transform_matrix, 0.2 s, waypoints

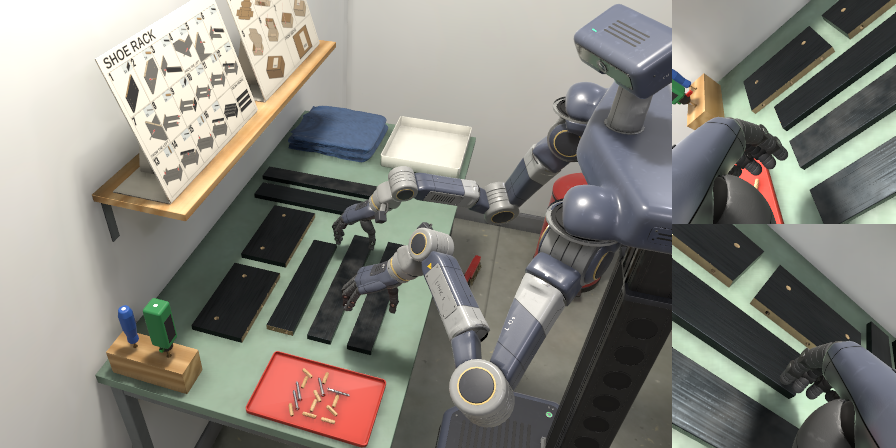R 566 -103 68, 0 1 -100, 100 -1 0, 75, tips 15 2 124, 21 92 125, 4 92 125, -12 93 122, -27 93 108. L 445 176 146, -1 0 -100, -100 0 1, 75, tips 15 -2 125, 21 -92 125, 4 -92 125, -12 -92 122, -28 -94 107. Base. Camera 247 1077 1093, 24 -75 -62, -95 -30 0
right matrix: 0.009 1.000 -0.001 0.566 1.000 -0.009 0.005 -0.103 0.005 -0.001 -1.000 0.068; gripper: 0.075; thumb: 0.015 0.002 0.124; index: 0.021 0.092 0.125; middle: 0.004 0.092 0.125; ring: -0.012 0.093 0.122; little: -0.027 0.093 0.108
left matrix: -0.002 -1.000 -0.006 0.445 -1.000 0.002 -0.001 0.176 0.001 0.006 -1.000 0.146; gripper: 0.075; thumb: 0.015 -0.002 0.125; index: 0.021 -0.092 0.125; middle: 0.004 -0.092 0.125; ring: -0.012 -0.092 0.122; little: -0.028 -0.094 0.107
base: 0.000 0.000 0.000

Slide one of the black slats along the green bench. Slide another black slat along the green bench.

right matrix: 0.009 1.000 -0.001 0.566 1.000 -0.009 0.005 -0.103 0.005 -0.001 -1.000 0.063; gripper: 0.076; thumb: 0.015 0.001 0.124; little: -0.027 0.094 0.107
left matrix: -0.001 -1.000 -0.001 0.454 -1.000 0.001 -0.001 0.141 0.001 0.001 -1.000 0.105; thumb: 0.015 -0.001 0.125; little: -0.028 -0.095 0.107
